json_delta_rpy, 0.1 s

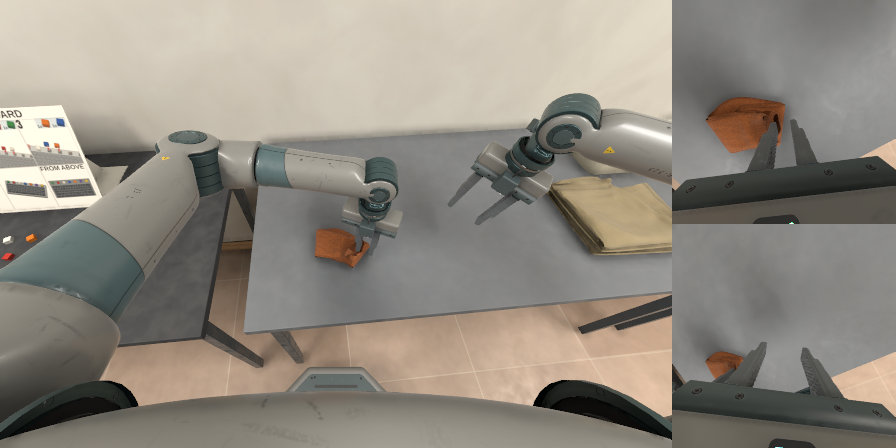R 521 -317 978, 12 17 -98, -57 -79 -21, 64. L 490 -82 850, 0 1 -100, -36 -93 -1, 24. Base. Head 0 54. Camera 128 -3 1474, 58 0 -82, 0 -100 0

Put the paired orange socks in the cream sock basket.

{"left": {"position": {"x": 0.3, "y": 0.7, "z": 2.9}, "rotation": {"roll": 0.5, "pitch": 0.0, "yaw": -1.0}, "grip": 0.22}}
